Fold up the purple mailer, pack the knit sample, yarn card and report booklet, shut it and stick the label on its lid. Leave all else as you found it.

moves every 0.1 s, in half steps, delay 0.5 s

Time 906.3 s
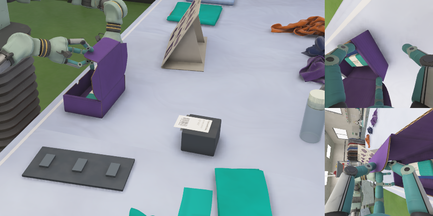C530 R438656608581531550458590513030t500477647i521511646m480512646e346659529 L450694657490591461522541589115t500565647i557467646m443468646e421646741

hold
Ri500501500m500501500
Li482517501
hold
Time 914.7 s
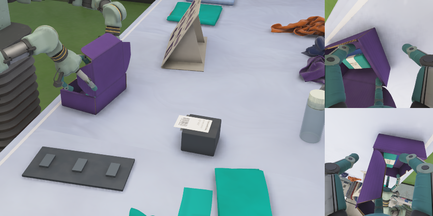C530 R436677597540582541433496574099t500442647i550529647m450529647e357639530 L449697657491593464523538590114t500565647i556468647m443467646e421646741

L500450512500506500500
L506472524500514502500
L511490536502520504500
L513498536502520504500m500500499
L508508526502514502500
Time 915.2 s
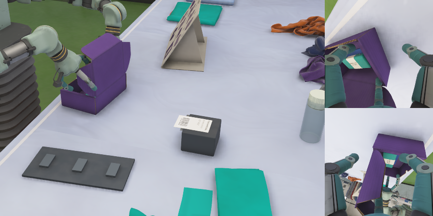C530 R435678597540582541433496574099t500442647i550529647m450529647e357639530 L449695657491593464523538590114t500565647i556468647m444468647e422644741

L502516514
L498520504
L498518502
L498510500
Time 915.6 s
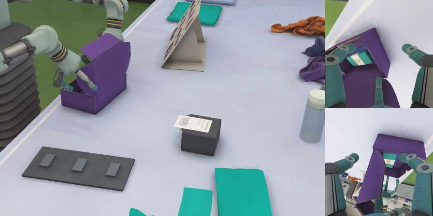C530 R435678597540582541433496574099t500442647i550529647m450529647e357639530 L450691661486593465530537588113t500565647i556468647m444468647e422641742

hold
hold
L496498498502502502500m500501501
L496496496
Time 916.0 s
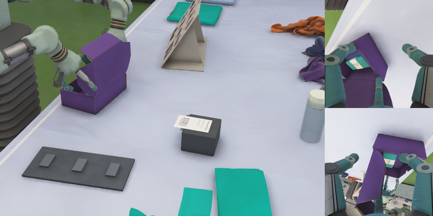C530 R435678597540582541433496574099t500442647i550529647m450529647e357639530 L451693664484593466534537586113t500565647i556468647m444468646e421642743

L496500494502504502500
L496508496
L496518498
R496496500 L494528498m499499501
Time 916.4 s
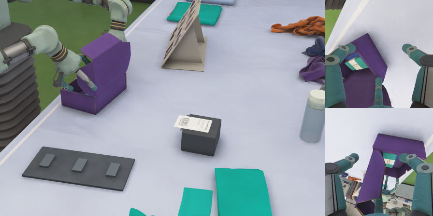C530 R435678597540582541433496574099t500442647i550529647m450529647e357639530 L451694664485593466534538586114t500565647i556468647m444467646e421642743

R484498504500498500500 L494534498
R472500506498496500500 L494540496
R464502507 L494540496
R462500507498496502500 L492538494i499504501
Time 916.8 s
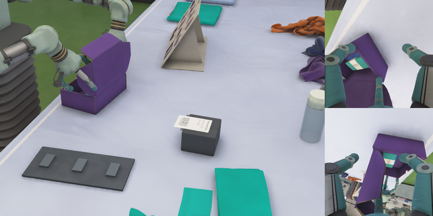C530 R435677597540582541433496574099t500442647i550529647m450529647e357639530 L452694664484593465535538586113t500565647i556468647m444468646e421642742

R462500509500496502500
R464500507500494502500 Li498507502m498505502
R474500504 Li498508502m498506502
Li497509502
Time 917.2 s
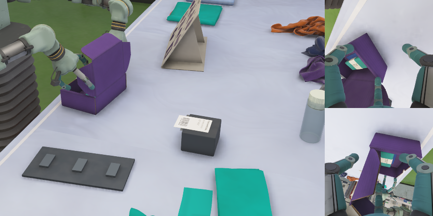C530 R431677598540582541432497573099t500442647i550529647m450529647e355639529 L452695665485591463535540585117t500565647i557463645m445464646e421644743

Li497510502m497507502
R500500500 Li497510502m497507502
L490536492i496511502m496508502
R500500504500502500500 Li496511503m496508502
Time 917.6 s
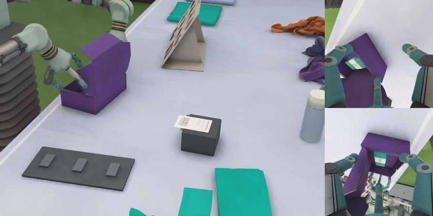C530 R425677600538583541430497571099t500442647i550529647m450529647e353639527 L452695665484591462535541584117t500565647i558463645m445464646e421644744

R498502522496516500500 Li496512503m495509502
R497502544496530500500 Lm495509502
R501496558502536498500 Li496512502m495509502
R511492560510534494500 Li495512502
R527492558514532486500e539520533 Lm495509501
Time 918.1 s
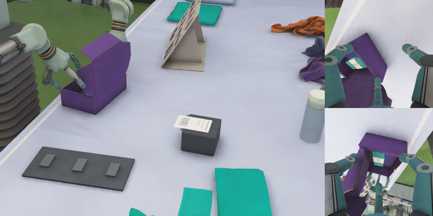C530 R424677600538583541430497571099t500442647i550529647m450529647e352639527 L452695664484591461535542584116t500565647i558465646m445465646e421644744

R537494557514532478500e539524535 Li495512502
R531496543510524480500e532522531 Lm494509501
Rt500502500 Li495513502
Rt500503500
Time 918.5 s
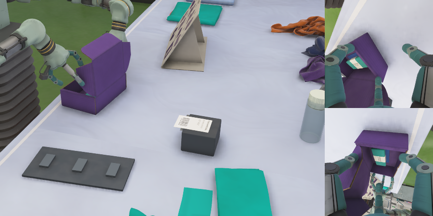C530 R425677609546582534445497583100t500441647i550529647m450529647e359640532 L452695664484591461535542584115t500565647i557466647m445467647e421644743

hold
Rt500503500 Li495513501
R504502500498500500500t500503500 Lm494508501
R514506508490506496500t500504500
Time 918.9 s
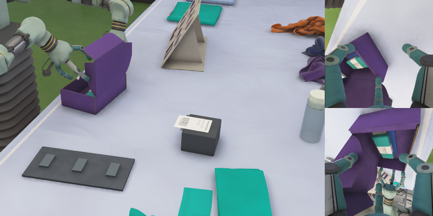C530 R430676617559575531458496591101t500440647i550529647m450529647e364644537 L452694664484591461535542584114t500565647i557466647m445467647e421644743

R528512516480514490500
R536516523474518488500
R538516527474518486500e567432561 Lm494507500
R536516519472512490500e561404557
R536514507470506494500e551408555 Li495513502
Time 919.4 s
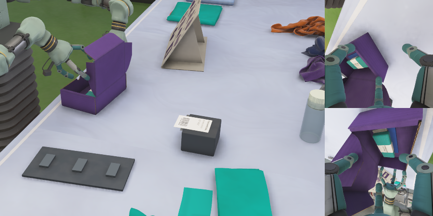C530 R430676617560574530459497591100t500441647i550529647m450529647e365644537 L452694664484591461535542584114t500565647i557467646m444468647e421644743

R536516497468502499500t500501500e541442555
R534516497468500501500e537460555
R530512496474498502500
R522506494t500499500
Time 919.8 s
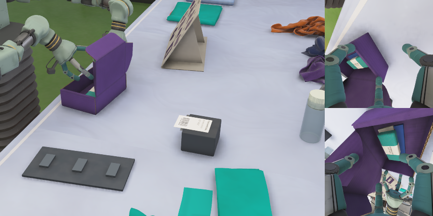C530 R436679620568573513469513594099t500443646i550529647m450529647e376634547 L452694664484591461535542584114t500565647i557467646m444468646e421644743

R514504494 Lm494507502
Rt500498500 Li495514502
Rt500497500
Li495514501
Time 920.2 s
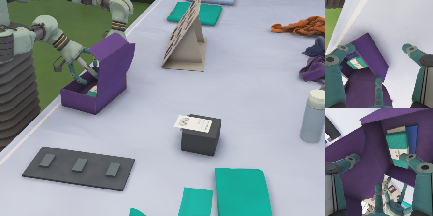C530 R442682620569573497471531591098t500444646i550529647m450529647e383625556 L452694664483591462535542584114t500565647i556467646m444468646e421644743

Rt500497500
R502500496502500502500
R488492494514498502500t500497500
R470482492530496504500
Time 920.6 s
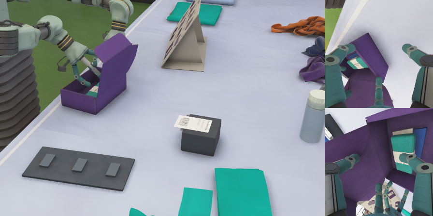C530 R444682620569572494470535589098t500444646i550529647m450529647e384625557 L452694664483591461535542584114t500565647i556467647m444468647e421644743

R454474487544492507500t500497501
R448470485548492507500 Li495515501m493507500
R450476479540486511500t500498500
R456484471526480514500
R461490465514474518500e439494443
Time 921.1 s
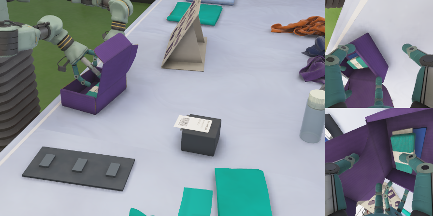C530 R443682620568573498470531590099t500443646i550529647m450529647e381626553 L452694664484591461535542584114t500565647i556467646m444468647e421644743

R463490461510472518500t500501500
R469492453504474518500t500502500 Li495515502
R479496442500476516500
R477492432498486516500
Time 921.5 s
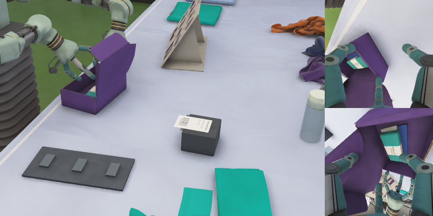C530 R434677618564574521463506593101t500440647i550529647m450529647e369632539 L452694664484591461535542584114t500565647i556467646m444468647e421644743

R467482425504502518500
R453476419512522524500
R449478413519540534500e429482461 Le506510480
R457490421523552542500
